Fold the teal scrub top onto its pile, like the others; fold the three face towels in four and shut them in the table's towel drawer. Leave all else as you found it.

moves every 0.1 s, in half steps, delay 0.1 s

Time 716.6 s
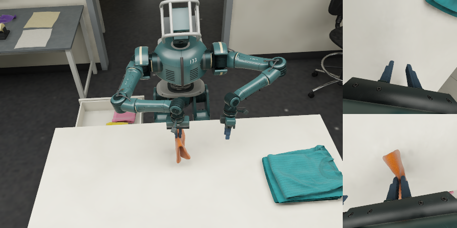C546 R496826530500600500400500500008e426786553 L560841540492596474501474403033e626770592

R458498502500514500500e460488513
R452498502500516500500e451474516
R444498502500520500500
R440498502500522500500
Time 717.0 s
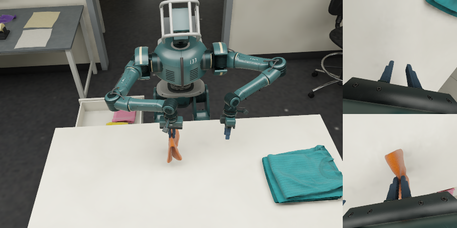C546 R488826530500600500400500510008e418784555 L560841540492596474501474403033e626770592

R434498502500522502500
R428498501500524502500
R424498503502526500500
R422498503502526500500
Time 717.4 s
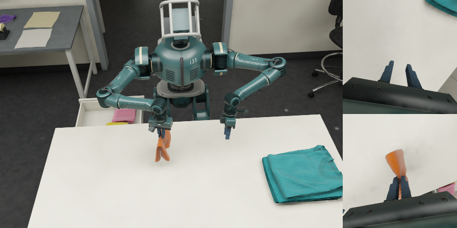C546 R474825530500600500403500525008e406783561 L560841540492596474501474403033e626770592

R420500503500526500500
R422500503500528502500
R422498503500528502500
R420498501500528500500
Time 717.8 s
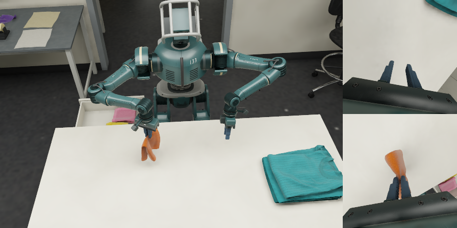C546 R457825531500600500410500543007e394784570 L560841540492596474501474403033e626770592

R420498501500526500500
R420498503500526500500
R422498503500526502500
R422498503500528502500
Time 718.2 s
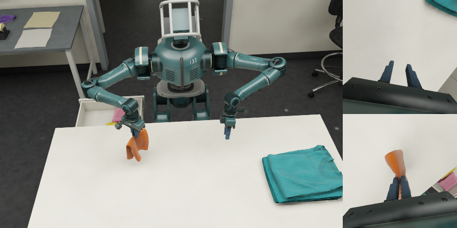C546 R441825531500600500420500560007e385784580 L560841540492596474501474403033e626770592

R420500503500528502500
R420502501500528500500
R420502501500528500500
R420502501500528500500
